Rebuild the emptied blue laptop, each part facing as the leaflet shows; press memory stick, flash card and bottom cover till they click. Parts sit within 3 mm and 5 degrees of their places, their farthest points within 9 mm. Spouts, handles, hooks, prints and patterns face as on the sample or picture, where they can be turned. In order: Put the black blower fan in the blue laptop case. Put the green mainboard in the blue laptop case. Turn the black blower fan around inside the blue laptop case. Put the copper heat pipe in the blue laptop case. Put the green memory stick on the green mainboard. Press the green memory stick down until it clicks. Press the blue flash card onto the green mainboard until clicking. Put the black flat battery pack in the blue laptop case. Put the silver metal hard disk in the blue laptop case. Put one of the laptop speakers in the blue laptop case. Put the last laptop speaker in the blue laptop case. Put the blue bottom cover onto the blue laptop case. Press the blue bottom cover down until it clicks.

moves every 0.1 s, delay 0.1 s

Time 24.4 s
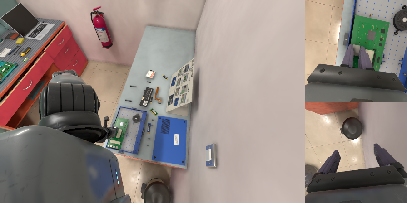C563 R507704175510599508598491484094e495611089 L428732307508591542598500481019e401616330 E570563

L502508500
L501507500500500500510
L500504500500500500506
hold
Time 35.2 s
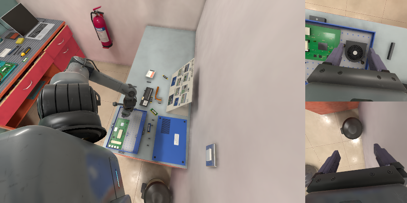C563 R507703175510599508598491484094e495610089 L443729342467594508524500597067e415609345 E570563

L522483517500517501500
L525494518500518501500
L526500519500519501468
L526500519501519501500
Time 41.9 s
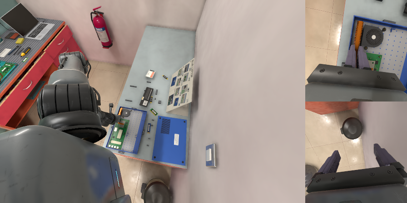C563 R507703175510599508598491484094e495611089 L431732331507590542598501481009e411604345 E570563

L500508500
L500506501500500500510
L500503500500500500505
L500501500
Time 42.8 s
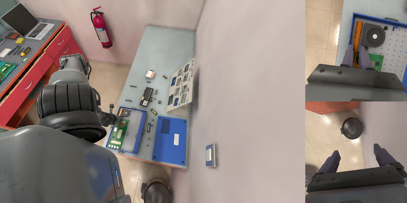C563 R507703175510599508598491484094e495611089 L431735331509591541598500481018e411606344 E570563

hold
hold
hold
L501490500
L503480501500502500525
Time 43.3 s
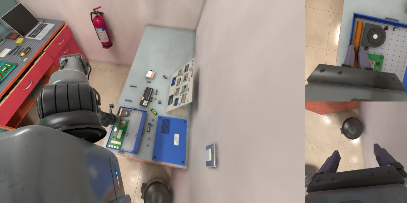C563 R507703175510599508598491484094e495611089 L431735331508591541598500480014e411606344 E570563

L509476503500507500500
L516477503500513500500
L521486503500517500500
L523496504499519500500
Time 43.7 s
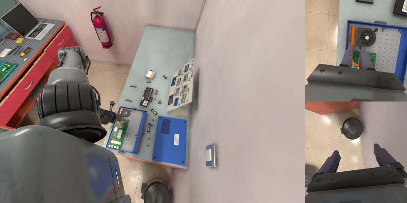C563 R507703175510599508598491484094e495610089 L435725332513591540595500470029e413599348 E570563

L524500504499519500500
L523500504500519501500
L523500504500519501500
L523500503499519500500
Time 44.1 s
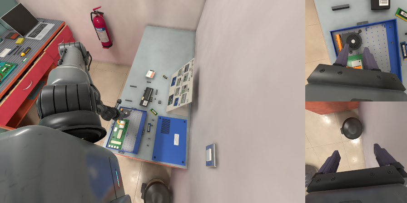C563 R507703175510599508598491484094e495610088 L445724334523591534583500444039e415596351 E570563

L523500503499519500500
L522500503499519500500
L522500503499519501500
L522500504499519501500
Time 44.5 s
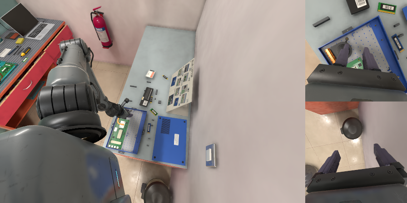C563 R507703175510599508598491484094e495610089 L455724335531592525563500423039e417593353 E570563

L522500504500519501500
L522500503500519501500
L522500503499519500500
L522499503499519500500
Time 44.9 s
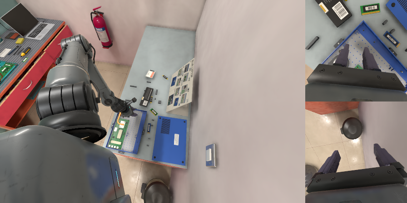C563 R507703175510599508598491484094e495610089 L465724337536592515538500408039e420591354 E570563

L521499503500518501500
L521500503500519501500
L521500503500519501500
L521500503500519501500
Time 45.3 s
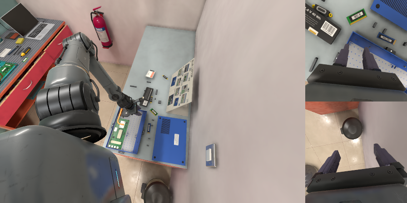C563 R507703175510599508598491484094e495610089 L475724338537593502506500400039e423591355 E570563

L522500503500519501500
L521500503500519501500
L521500503500518501500
L521500503500518501500
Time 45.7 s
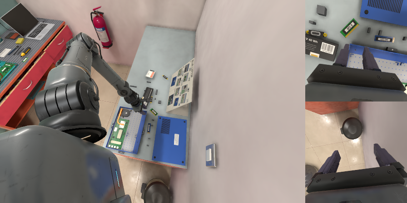C563 R507703175510599508598491484094e495610089 L484724340536593493481500402039e425592356 E570563

L520500503500519501500
L520500503500519500500
L520500504500519500500
L520501504500519501500
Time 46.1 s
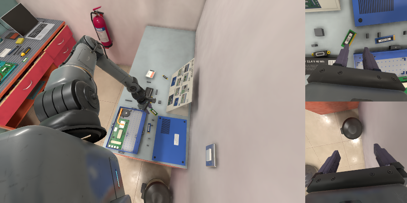C563 R507703175510599508598491484094e495610089 L493724341532593484454500411039e429596356 E570563

L520508504501518501500
L518516503501516501500
L510520500500510501500
L504518500500504500500
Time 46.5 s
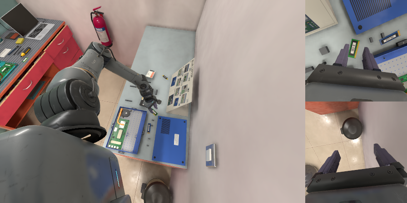C563 R507703175510599508598491484094e495611088 L501728343525594476431500427039e437603355 E570563

L500512501
hold
hold
hold
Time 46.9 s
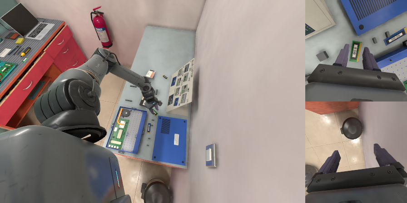C563 R507703175510599508598491484094e495610089 L502733343524594475429500430039e440608353 E570563

L499505499
L498510499500500501500
L499511498
L500509499
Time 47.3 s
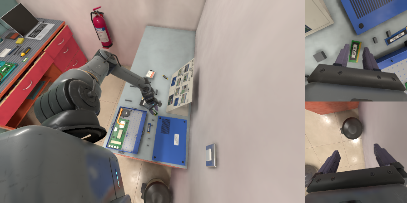C563 R507703174510599508598491484094e495610089 L502736343524594475429500430039e441609352 E570563

L500508500
L499508500
hold
L500501500
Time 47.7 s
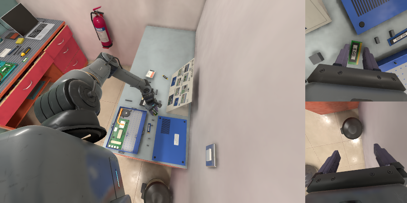C563 R507703175510599508598491484094e495611089 L502739342524594475429500430039e442612351 E570563

L500500501500500500479
hold
hold
hold
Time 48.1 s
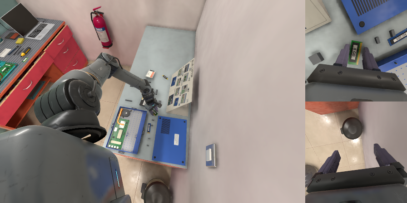C563 R507703175510599508598491484094e495611089 L502739343524594475429500430029e442612351 E570563

hold
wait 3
L500492500
L500482500
L497471498500497500500
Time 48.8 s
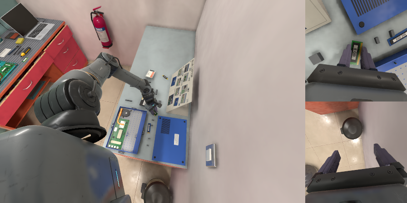C563 R507703174510599508598491484094e495610089 L502738342524594475429500430028e442611351 E570563

L493465495500493500500
L488474492500488500500
L484486489499483500500
L483495487499482499500
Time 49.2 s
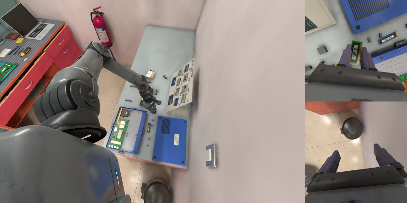C563 R507704175510599508598491484094e495610088 L498725340527594479439500421028e432599356 E570563

L482499488500482499500
L482500488500482500500
L482500488500482500500
L482500489500482500500
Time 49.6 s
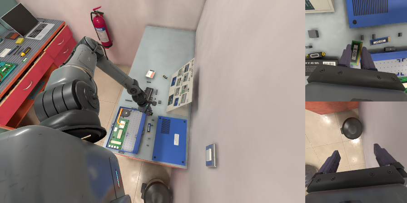C563 R507703175510599508598491484094e495610088 L491724335531594486460500408028e428596356 E570563

L482500489500481500500
L482500489500481500500
L481500488500482500500
L481500488500482500500
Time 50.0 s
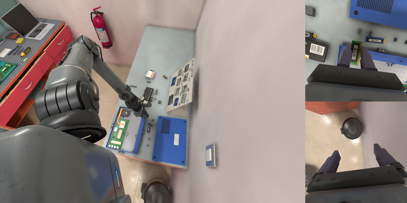C563 R507703175510599508598491484094e495611089 L483724330534594495488499401028e424594355 E570563

L481500488501482500500
L482500488501482500500
L482500488500482500500
L481501489500482500500
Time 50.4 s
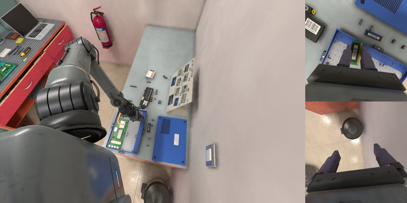C563 R507703175510599508598491484094e495611089 L475724325534594505516500401028e421595354 E570563

L480501488500482500500e497507496
L481500487500482500500
L482499488500482500500
L480500489500482500500
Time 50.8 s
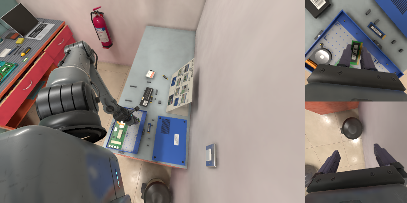C563 R507704175510599508598491484094e495611089 L466724319531594514542500409028e419598352 E570563

L480501488500482500500
L480500487500482500500
L481500488501481500500
L481500489501481500500
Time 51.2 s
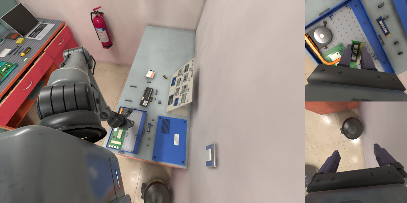C563 R507704175510599508598491484094e495611089 L456724313525594523568500427028e415604347 E570563

L480500488500482500500
L480500488500482500500
L480500487500482500500
L480500487500482500500
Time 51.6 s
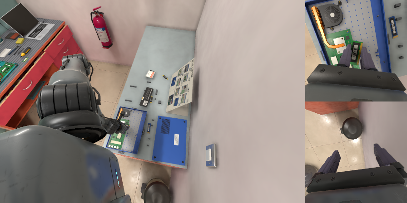C563 R507704175510599508598491484094e495611089 L449724309518594528584500446028e412607344 E570563

L479501488501482500500
L480505488501482500500
L482509488500484500500
L489514492500489501500
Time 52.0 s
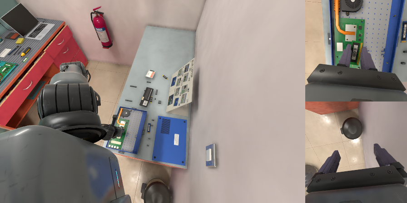C563 R507704175510599508598491484094e495611089 L440725303510594533596500472028e409613338 E570563

L496516497
L499511500500499500500
hold
hold
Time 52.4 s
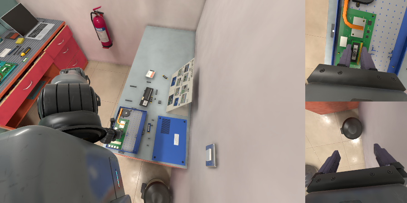C563 R507704175510599508598491484094e495611089 L437731301506594534598500482028e407617334 E570563

hold
L501504499
L502508499
L502508500499500499500
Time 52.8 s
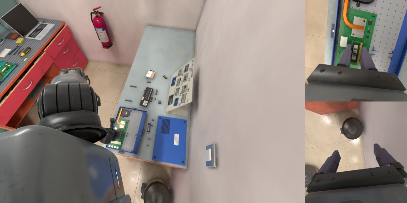C563 R507704175510599508598491484094e495611089 L437732301506594534598500481028e408618333 E570563

L501507500499500499510
L499504500500500500507
hold
hold
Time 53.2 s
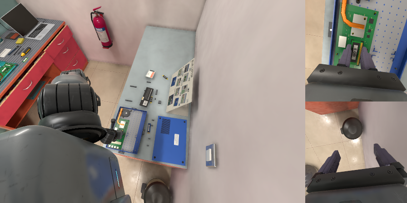C563 R507704175510599508598491484094e495611089 L437734301507594533598500481037e408618333 E570563

hold
hold
hold
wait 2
L500495502
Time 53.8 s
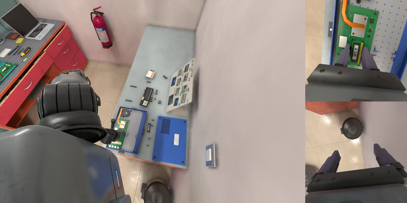C563 R507704175510599508598491484094e495611089 L437734301507594533598500481035e408618333 E570563

L500492504500500500465
L499494503
hold
hold
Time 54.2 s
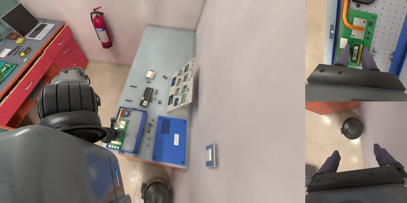C563 R507704175510599508598491484094e495611089 L437732302507594533598500481028e407616334 E570563

L500500500
hold
hold
hold
